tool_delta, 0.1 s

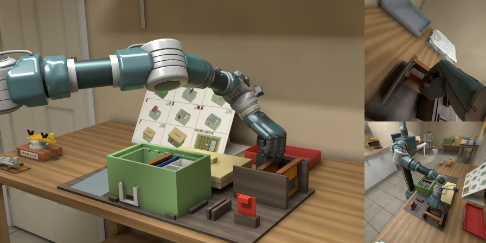R 222 447 1251, 0 100 0, 80 0 -60, 4, tips 15 32 124, 16 58 125, 7 44 70, -10 40 61, -21 39 56. Base. Camera 553, -1 25 97, 100 4 0

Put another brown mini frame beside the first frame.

R500500500500500500496t501511497i502488496m500500498r500500498l500500499
